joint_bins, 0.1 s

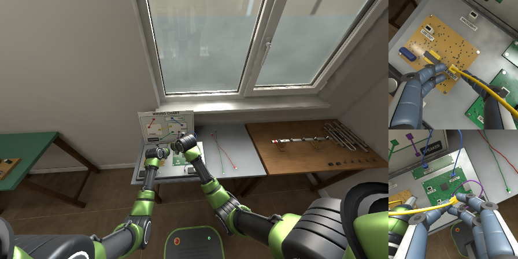R joints -30 14 103 9 -76 131, 573 28 959, 34 -19 -92, -33 -94 7, 0, tips 0 -10 145, 12 13 147, -12 -5 141. L joints -4 7 88 18 -58 114, 614 198 821, 28 30 -91, 56 -82 -9, 28, tips 0 23 145, 12 -22 147, -12 -22 146. Torso joints 664. Base. Camera 113 -5 1668, 67 -5 -74, -7 -100 0

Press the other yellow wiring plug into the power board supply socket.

128 128 128 128 128 128 0 128 128 128 128 128 128 128 128 128 130 121 145 128 118 129 56 128 128 128 128 128 128 128 128 128 128 128 128 128
